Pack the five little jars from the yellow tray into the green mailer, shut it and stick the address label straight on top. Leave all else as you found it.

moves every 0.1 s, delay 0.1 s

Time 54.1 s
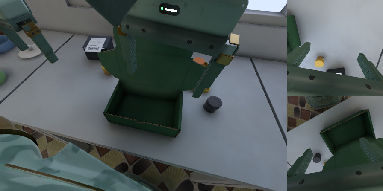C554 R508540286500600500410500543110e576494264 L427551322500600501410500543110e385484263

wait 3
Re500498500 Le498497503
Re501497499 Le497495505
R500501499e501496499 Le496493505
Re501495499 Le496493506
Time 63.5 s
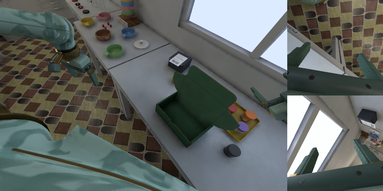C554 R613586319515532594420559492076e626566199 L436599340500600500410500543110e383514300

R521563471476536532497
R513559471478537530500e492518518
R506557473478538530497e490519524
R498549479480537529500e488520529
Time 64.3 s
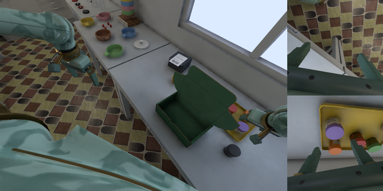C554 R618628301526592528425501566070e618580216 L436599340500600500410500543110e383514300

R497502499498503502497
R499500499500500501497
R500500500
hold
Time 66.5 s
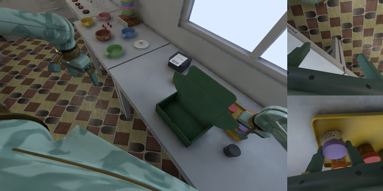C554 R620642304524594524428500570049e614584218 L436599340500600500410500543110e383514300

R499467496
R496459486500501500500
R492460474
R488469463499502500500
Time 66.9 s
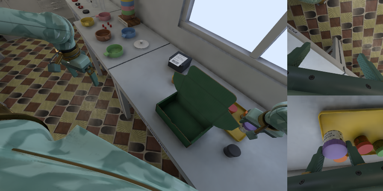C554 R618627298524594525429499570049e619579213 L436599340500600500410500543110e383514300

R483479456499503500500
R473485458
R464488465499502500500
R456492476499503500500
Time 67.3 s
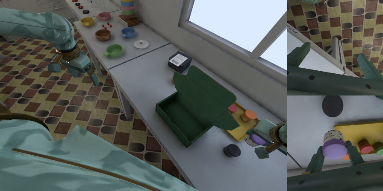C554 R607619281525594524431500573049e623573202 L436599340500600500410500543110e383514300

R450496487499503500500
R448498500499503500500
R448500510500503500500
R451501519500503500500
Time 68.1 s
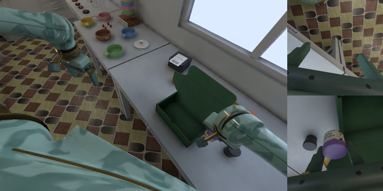C554 R566619292528594521438501579049e609581239 L436598340500600500410500543110e383514300

R462501537500502501500e474487548
R464502538501502501500
R465502539501502501500
R465502538501502501500
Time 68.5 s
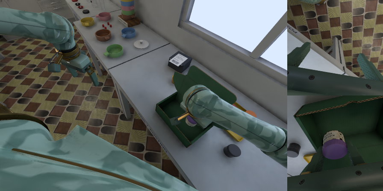C554 R548621311528594519441501581049e594578258 L436599340500600500410500543110e383514300

R465502538501502501500
R469502534
R475501527501501501500
R486500515
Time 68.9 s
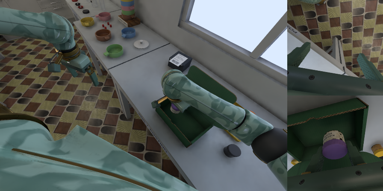C554 R536621324529594519443501582049e578576268 L436599340500600500410500543110e383514299

hold
hold
hold
R501515500
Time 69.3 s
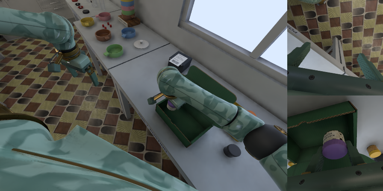C554 R535621324528594520443500582049e576576269 L436599340500600500410500543110e383514300

R501530501500501500500
R500538500
R501539500
R501533499
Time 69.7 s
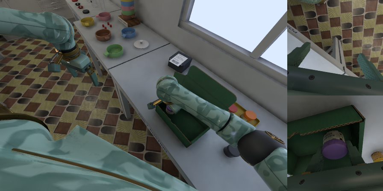C554 R536638325528594519444500583049e574582265 L436599340500600500410500543110e383514300

R500524499500500500510
R500512500500500500508
hold
R500500499
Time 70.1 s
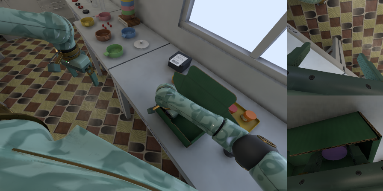C554 R536643325529594519444500583057e572584264 L436599340500600500410500543110e383514300

hold
hold
hold
R500483500
R501466499
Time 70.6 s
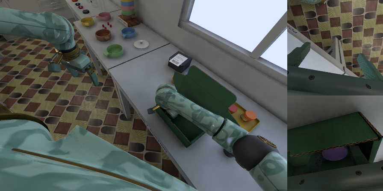C554 R536642324528594519444500583057e573584264 L436599340500600500410500543110e383514300

R506458493
R513459485
R523470475500499500500
R531485466500498500503
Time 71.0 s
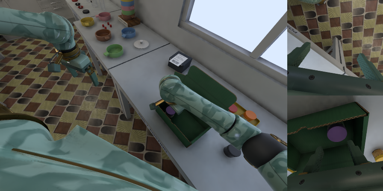C554 R540625320528594520443499582057e583581263 L436599340500600500410500543110e383514299

R536494461
R537498459499499499500
R536499459499498499500
R535499460
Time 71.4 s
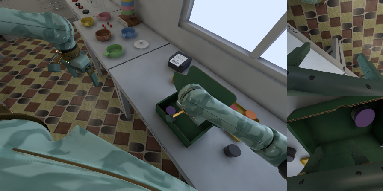C554 R556622302527594521441499580060e601580250 L436599340500600500410500543110e383514300

R537499460499499500500
R538499461499499500500e532496454
R540499463499498499503e529494451
R541499466e527489449
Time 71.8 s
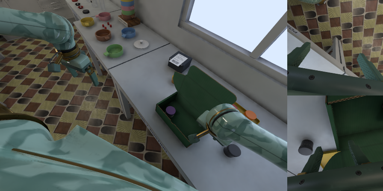C554 R570622287526594522439499579061e615578230 L436599340500600500410500543110e383514300

R544498471499499500500
R547498477499498500500
R550498486500497500500
R551498497500498500503
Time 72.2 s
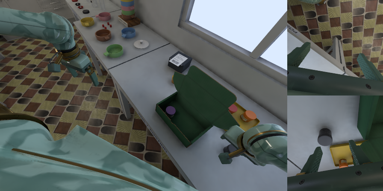C554 R593621276526594522436500577063e625569208 L436599340500600500410500543110e383514300

R549498509500498500500
R546499521500498499500
R543501529500498499500
R539503534500498500500
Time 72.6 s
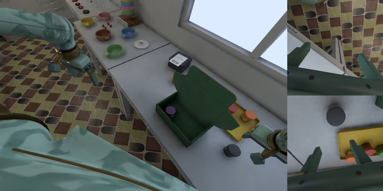C554 R611621282526594522434500575066e627564205 L436599340500600500410500543110e383514300

R534506538501498500500
R529508542501498500503
R525509545500498500500
R521510545500498499500
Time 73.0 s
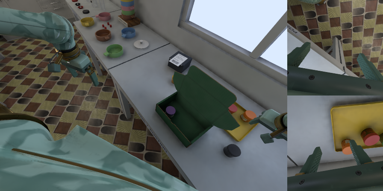C554 R626624299524594523432500573069e625568218 L436599340500600500410500543110e383514300

R516509540501498499500
R511507531
R505504517
hold
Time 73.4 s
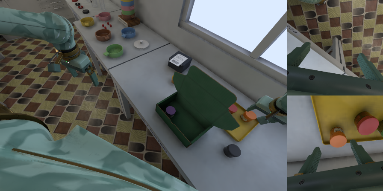C554 R633628314524594524431500572069e620571230 L436599340500600500410500543110e383514300

hold
hold
hold
R499500500
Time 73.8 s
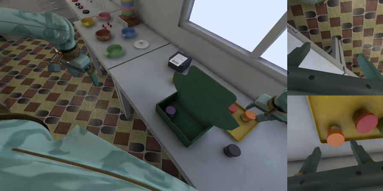C554 R633628315525594524431500572069e620571230 L436599340500600500410500543110e383514300

R499500500
hold
R499500500
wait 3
R502508502
R505517504
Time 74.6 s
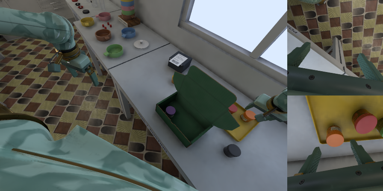C554 R633629315525594524431500572069e619572230 L436599340500600500410500543110e383514300

R506522505
R506523506
R506521505
R505518504
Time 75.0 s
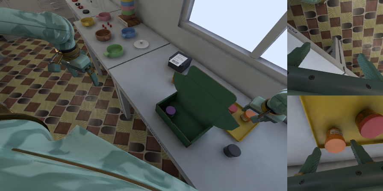C554 R635639318524594523431500572069e616575234 L436599340500600500410500543110e383514300

R502510503
hold
hold
R500499499500500500471
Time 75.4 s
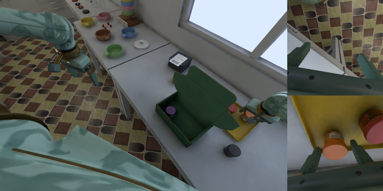C554 R636642319524594524430500572069e615576235 L436599340500600500410500543110e383514300

hold
hold
hold
hold
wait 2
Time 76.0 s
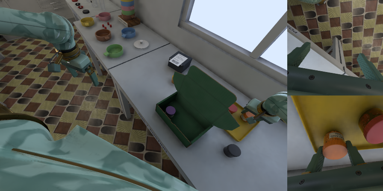C554 R636642319524594524430500572049e615576235 L436599340500600500410500543110e383514300

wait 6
R501499500
hold
hold
hold
R499483499
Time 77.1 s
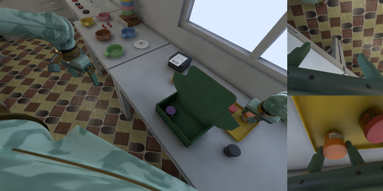C554 R636642319524594524430500572049e615576235 L436599340500600500410500543110e383514300

R497467496
R493462485e517485481
R486465474500501500500
R480476463
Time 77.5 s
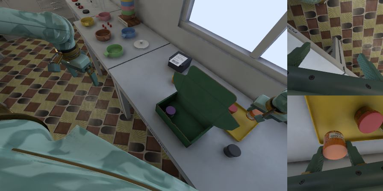C554 R633628313525594524431500572049e621570227 L436599340500600500410500543110e383514300

R476487456499502501500
R474493454
R473494455499502500500
R471494456499502500500
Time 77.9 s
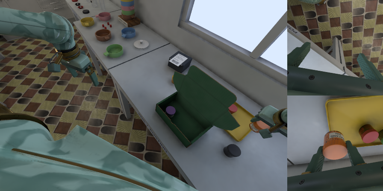C554 R622623294526594524433500574049e626567211 L436599340500600500410500543110e383514300

R467494459
R461495465499502501500
R456495471499503501500
R453495481499502500500
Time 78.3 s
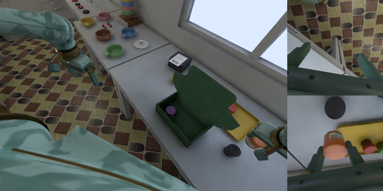C554 R606621279526594523435499576049e627565203 L436598340500600500410500543110e383514300

R450496491499502500500
R449496503499502500500
R450497514500502500500
R454498524500502500500
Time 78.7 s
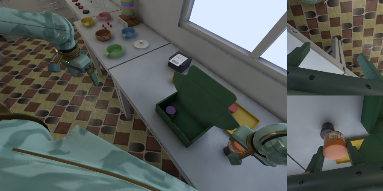C554 R585619280527594522437500578049e622573218 L436598340500600500410500543110e383514300

R459499530500502500500
R464500536500502500500
R468500540500502501500
R471500542500502501500
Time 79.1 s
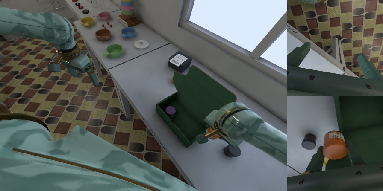C554 R569619295528594520440501580049e611577241 L436599340500600500410500543110e383514300

R473501544
R476501546501501500500
R478502547e464504530
R480502547501501501500e463503527
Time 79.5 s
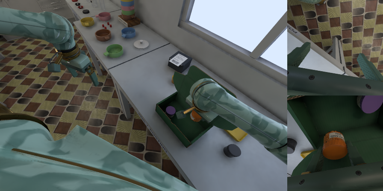C554 R557620315528594519442501581049e596577257 L436599340500600500410500543110e383514300

R481502546501502501500
R483501540
R487501532
R494500519502500500500
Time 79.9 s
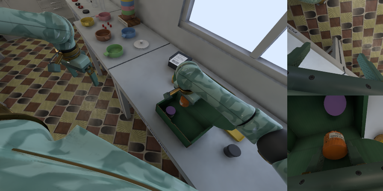C554 R550621332528594518444501583049e581575267 L436599340500600500410500543110e383514299

R499500506
hold
hold
hold
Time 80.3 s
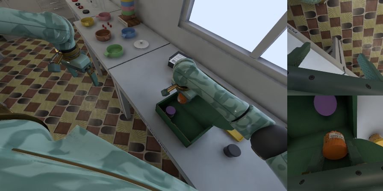C554 R549621334528594520444500583049e580575268 L436599340500600500410500543110e383514300

hold
R498514499
R496528498
R496537498
R498540499
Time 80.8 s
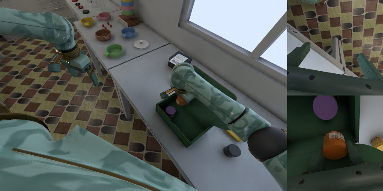C554 R548629333528594519444500583049e578579266 L436599340500600500410500543110e383514300

R500534499
R501524500500499500510
R500513500500499500508
hold
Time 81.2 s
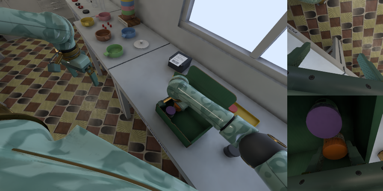C554 R548643333528594519443501582059e575582265 L436599340500600500410500543110e383514300

hold
hold
hold
R500483499
R501466498e511491503
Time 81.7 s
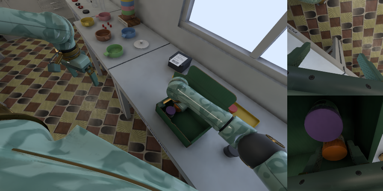C554 R548642333528594519443500582057e576582265 L436599340500600500410500543110e383514300

R505457492e518489501
R510458482500499500500
R517471470500497500500
R524486459499496500503
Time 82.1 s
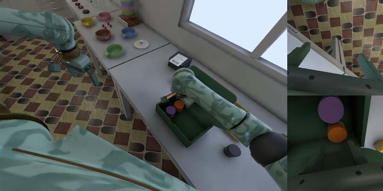C554 R551625328528594521442499581057e587579262 L436599340500600500410500543110e383514299

R527495454499496500500
R527498453499497500500
R527499452499497499500
R527498453499496499500
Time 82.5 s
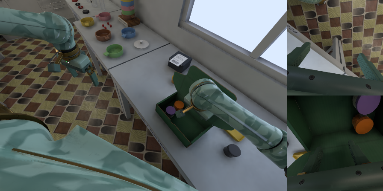C554 R562623309526594522437499578060e603580247 L436599340500600500410500543110e383514300

R528499453499496500500
R529499454499497500503
R531499456499496500500
R535499460499496500500
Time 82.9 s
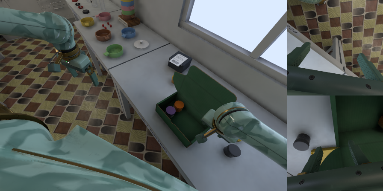C554 R574622289525594524433499574063e617577226 L436599340500600500410500543110e383514300

R541498467499495500500
R545497476499494500500
R548497491500494499500
R549497507500494499503
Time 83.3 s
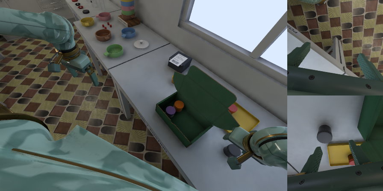C554 R595621277523594526426500567063e626567205 L436599340500600500410500543110e383514300

R546497521500495500500
R542497531500495500500
R535499539500495500500
R529502544500495500500
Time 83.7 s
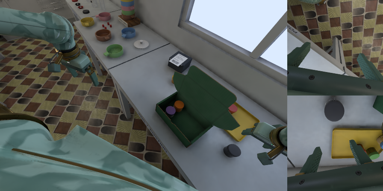C554 R612620287521594527421500562066e627564207 L436599340500600500410500543110e383514300

R519505548500495500500
R510508550501495499503
R499511551501495499500
R491513549501496499500
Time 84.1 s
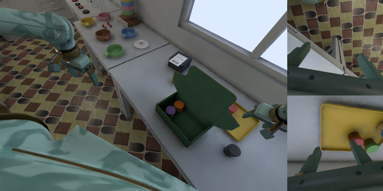C554 R620623308519594528417500556069e622570224 L436599340500600500410500543110e383514300

R486512542501497500500
R486510531500497500500
R490506517
hold
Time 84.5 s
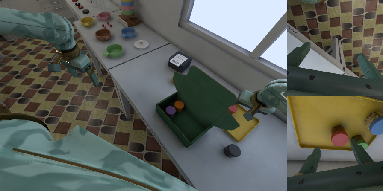C554 R615628324517594529415500552069e615573237 L436599340500600500410500543110e383514299

hold
hold
hold
hold
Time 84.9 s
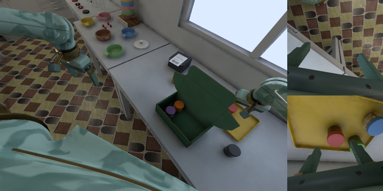C554 R614628325517594529415500552069e615573237 L436599340500600500410500543110e383514300

R502509503
R504518506
R504522508
R504522508
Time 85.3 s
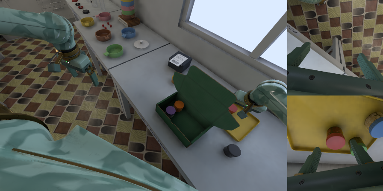C554 R616635327517594529415500552069e613575239 L436599340500600500410500543110e383514300

R503521507
R503518505
R502510503
R501503501
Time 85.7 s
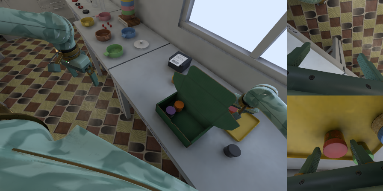C554 R617643329517594529414500552069e609578242 L436599340500600500410500543110e383514300

hold
R500499499501500499471
hold
R500500499500500500500
